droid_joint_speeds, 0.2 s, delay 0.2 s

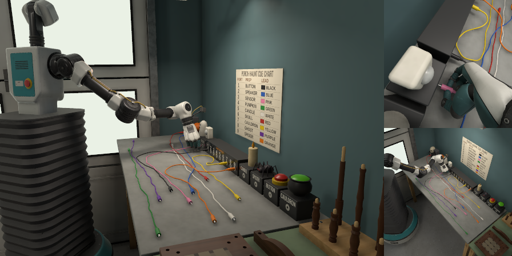R joints 15 48 65 25 -86 134, 373 -675 13, 42 -1 -91, -75 -56 -34, 1, tips 18 35 106, 19 57 107, 7 45 62, -10 43 56, -22 42 50. Torso joints 327. Base. Camera -1053 -1219 419, 91 37 -19, 37 -93 -2

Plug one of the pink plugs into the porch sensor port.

[0.03, -0.01, -0.02, -0.01, 0.00, -0.02, 1.00, 0.003, 0.014, -0.005, 0.004, -0.009, -0.005, 0.000, 0.000, 0.000, 0.000, 0.000, 0.000, 0.000, 0.000, 0.000, 0.000, 0.000, 0.000, 0.00]
